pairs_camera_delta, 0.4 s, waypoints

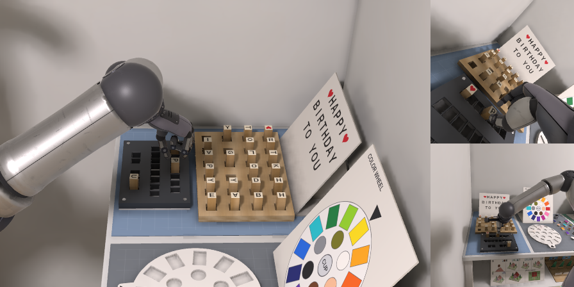R -78 20 1423, -5 80 60, 100 2 5, 9, tips 12 24 105, 13 54 105, 5 37 56, -8 35 50. Base. Camera 927, 4 -80 -60

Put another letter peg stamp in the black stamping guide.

position x=+44 y=-3 z=-18 rotation rx=-0.1 ry=-0.4 rz=-0.8 grip=+5 thumb thumb_x=+0 thumb_y=-3 thumb_z=+0 index index_x=-1 index_y=+3 index_z=+0 middle middle_x=+0 middle_y=+1 middle_z=+4 ring ring_x=+0 ring_y=-1 ring_z=+4 | base forward=+0 left=+0 turn_left=+0.0
